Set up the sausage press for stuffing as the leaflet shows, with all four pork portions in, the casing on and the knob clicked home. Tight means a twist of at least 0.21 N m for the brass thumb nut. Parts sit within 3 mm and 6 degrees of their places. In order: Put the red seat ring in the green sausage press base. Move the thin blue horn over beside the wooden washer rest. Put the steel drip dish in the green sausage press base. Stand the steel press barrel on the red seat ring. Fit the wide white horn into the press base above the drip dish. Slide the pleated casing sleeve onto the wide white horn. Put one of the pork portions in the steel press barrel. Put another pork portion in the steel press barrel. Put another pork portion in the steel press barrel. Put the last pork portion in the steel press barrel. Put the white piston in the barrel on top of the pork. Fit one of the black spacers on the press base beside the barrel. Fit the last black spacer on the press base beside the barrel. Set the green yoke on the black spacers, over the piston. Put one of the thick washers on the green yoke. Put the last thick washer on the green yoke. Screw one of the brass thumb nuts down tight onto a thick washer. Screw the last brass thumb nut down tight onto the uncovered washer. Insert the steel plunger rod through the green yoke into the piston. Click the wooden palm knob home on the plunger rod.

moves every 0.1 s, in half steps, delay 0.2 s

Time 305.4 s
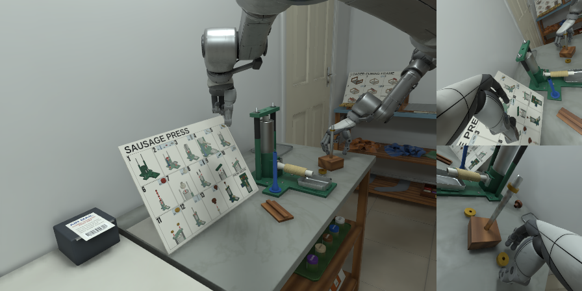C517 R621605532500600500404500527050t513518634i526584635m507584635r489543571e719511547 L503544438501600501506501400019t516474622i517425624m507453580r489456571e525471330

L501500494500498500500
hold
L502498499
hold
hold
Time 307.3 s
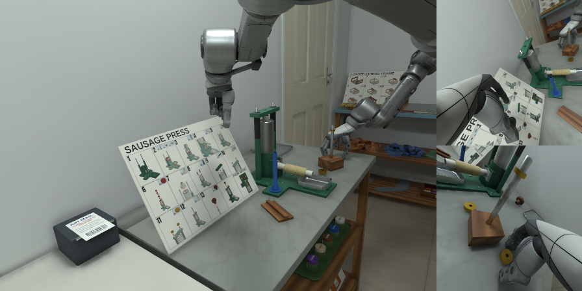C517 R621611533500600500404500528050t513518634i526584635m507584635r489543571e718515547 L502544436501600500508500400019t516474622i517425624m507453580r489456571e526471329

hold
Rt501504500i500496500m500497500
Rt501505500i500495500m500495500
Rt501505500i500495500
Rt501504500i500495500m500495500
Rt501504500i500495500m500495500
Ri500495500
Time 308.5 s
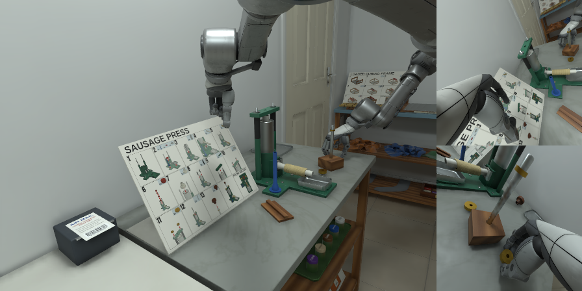C517 R621611533500600500404500528028t515527634i526571636m507571635r489543571e718516547 L502544436501600500508500400019t516474622i517425624m507453580r489456571e526471329

Rt500499500m500495500
Rt500503499i499496499m500499499
Rt501510498i499492499m500497498r500500498
Rt501511498r500500497
Rt501512497i499494498m499496498r500500497
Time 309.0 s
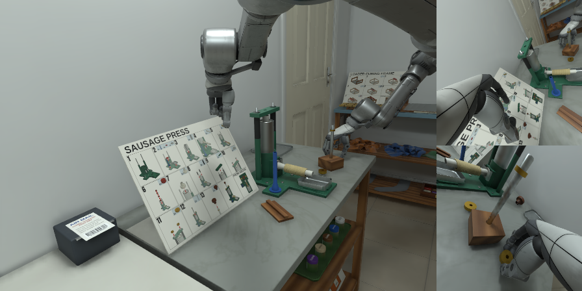C517 R621611533500600500404500528025t515527634i525569636m507568635r489543571e718516547 L502544436501600500508500400019t516474622i517425624m507453580r489456571e526471329

R502490499t501512497i499493497r500500497
R502476499t501513497i499491498m500495499r500500497
R500458497500498500500t501513497i499491498m500495499r500500497
R502444499500496500500t501513497r500500497
R502430499500490500500t501515496i498490497m500494498r500501497
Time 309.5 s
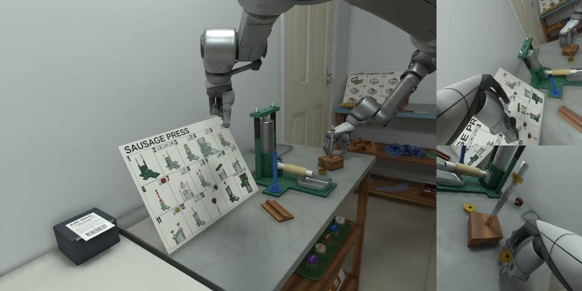C517 R621608533500600500404500527023t515529634i526569636m507568635r489544566e719514547 L502544436501600500508500400019t516474622i517425624m507453580r489456571e526471329

R502416499500482500500t501517496i498489497r500501497
R502404499498476501500t501518495m500493497r500501497
R502396499499472498500t501518495r500501498
R500390500499470498500t501517495i498489496e508404484
R500388500500468500500t501517495r500501499e508408478
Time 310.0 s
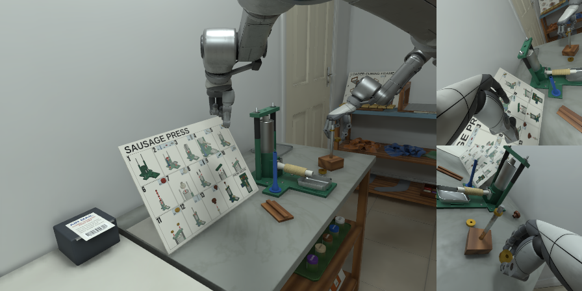C517 R621586533500600500401500513022t515529634i526568636m507567635r489545562e722497546 L502544436501600500508500400019t516474622i517425624m507453580r489456571e526471329

R500388500500468500500t501517495r499501499e512424476
R500388500499468498500t501518496m499494498
R498390497499468498500t501518496
R493390495499466498500t501518495
R480396490499464498500t501518495
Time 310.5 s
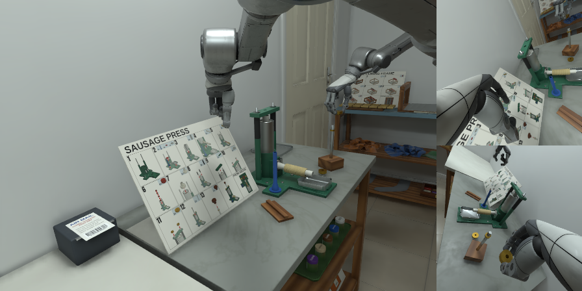C517 R621557533500600500401500483022t515529634i526568636m506567635r489546560e727475540 L502544436501600500508500400019t516474622i517425624m507453580r489456571e526471329

R462408487499462498500t501518495
R440426481499462498500t501517495
R420446476499462498500t501517495e396474533
R408466473499462498500t501517495
R401482471500466500500t501517495
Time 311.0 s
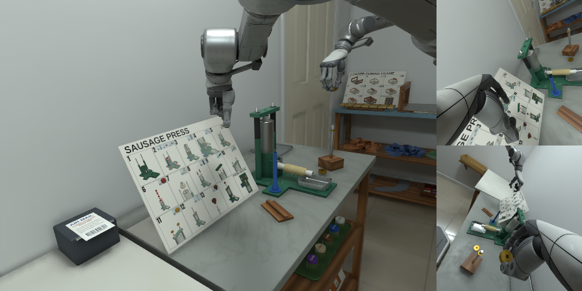C517 R611533530500600500413500451022t515529634i526569636m506567635r488546560e720468541 L502544436500600500508500400019t516474622i517425624m507453580r489456571e526471329

R399494468500468500500t501517495
R399496468500468500500t501517495e367504515
R397498469501468502500t500517495e368510507
R397498469501470502500t500517495e369516498
R400498469500470500500t500517495e371524491
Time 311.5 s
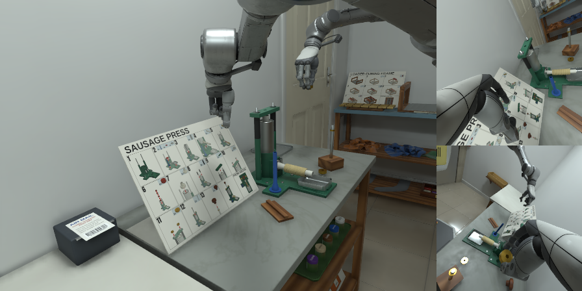C517 R583530523501600500433500426022t515529634i526568636m506567635r488546560e687466547 L502545436500600500508500400019t516474622i517425624m507453580r489456571e526471329

R401498471500470503500t500517495e372526483
R411502473500474503500t500517495e385526476
R423504476501478502500t500517495m501495498
R446510483501482502500t500517495
R473522491501490502500t500517495
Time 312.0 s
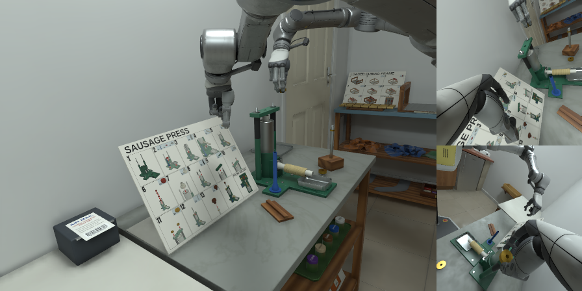C517 R556531515501600499455500411022t515529634i526568636m506567635r488546560e653471544 L501545436501600500508500400019t516474622i517425624m507453580r489456571e526471329

R492524496501496502500t500517496
R500518500501498502500t500517496
R500508500t500517495
R500504500t500518495
Rt500518495
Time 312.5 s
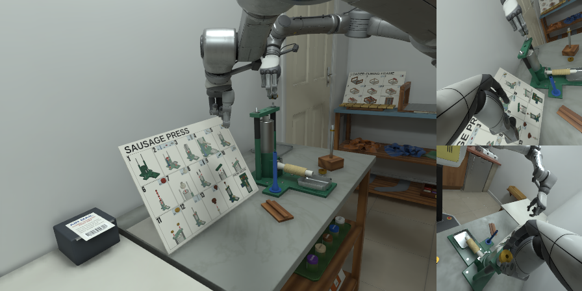C517 R550536513501600500462500407022t515529634i526568636m507567635r488546560e642476541 L502544436500600500508500400019t516474622i517425624m507453580r489456571e526471328

Rt500517495
R504498499t500517495
Rt500517495
Rt500517495
Rt500517495
Rt500517495
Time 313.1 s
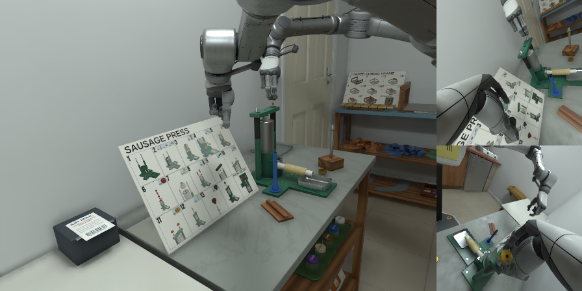C517 R549537513500600500462500407022t515529634i526568636m507567635r488546560e642477541 L502545436501600500508500400019t516474622i517425624m507453580r489456571e526471328

Rt500517495
Rt500517495
R506498501t500517495
Rt500517495
Rt500517495
Rt500517495
R503498500t500517495
Rt500517495
R500500500498498501500t500517495
R498502497498498504500t500517495
R499504498498500504500t500517495
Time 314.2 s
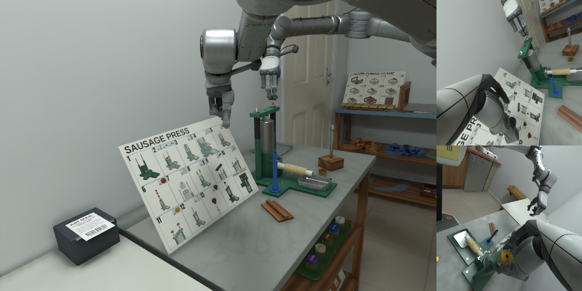C517 R549537513500600500462500407022t515529634i526568636m507567635r488546560e642477541 L502545436501600500508500400019t516474622i517425624m507453580r489456571e526471328

R503504500t500517495
R504504499t500517495
R504504499t500517495
R503504500t500517495
R503504500t500517495
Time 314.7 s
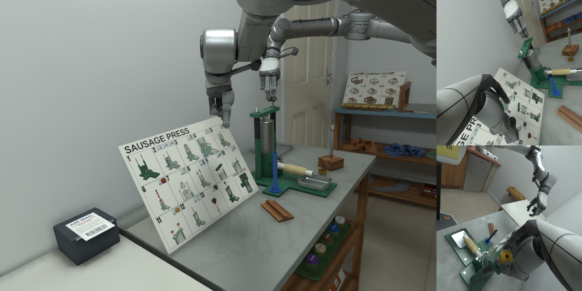C517 R548538513499600499463498407022t515529634i526568636m507567635r488546560e642478542 L502545436501600500508500400019t516474622i517425624m507453580r489456571e526471328

R503504500t500517495e492500496
R504504499t500517495
R504502499500500500500t500517495
R507502499502500499500t500517495
R508502501t500517495
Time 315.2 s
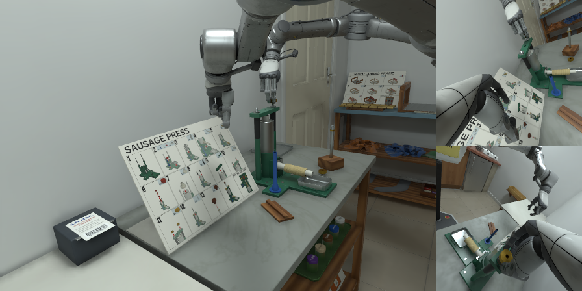C517 R548540513499600499463498407022t515529634i526568636m507567635r488546560e642478542 L501545436501600500508500400019t516474622i517425624m507453580r489456571e526471328

R508502501500500497500t500517495
R507504502t500517495i498488496
R506506501t500517495
Rt500517495
Rt500517495
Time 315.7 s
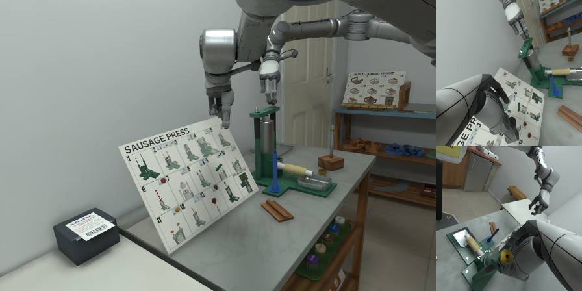C517 R549541513500600499463499407022t515530634i526568636m507567635r488546560e641478541 L501545436501600500508500400019t516474622i517425624m507453580r489456571e526471328

R506496501t500517496
Rt500517496
R507498499t500517496
Rt500517495
Rt500517495
Rt500517495
R508498501500502500500t500516495
R508498501500512500500t499516496i498489497
R508498501500528500500t499515496m499495498
